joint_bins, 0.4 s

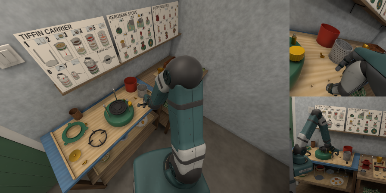R joints -8 24 136 -27 22, 530 91 97, 16 25 -96, 98 -17 12, 24, tips 15 20 124, 15 74 125, 6 44 74. Torso joints 624. Base. Camera 17 161 773, 65 -10 -75, -15 -99 0

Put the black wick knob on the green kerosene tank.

148 159 69 171 37 66 128 128 128 128 128 128 128 128 128 128 128 128 128
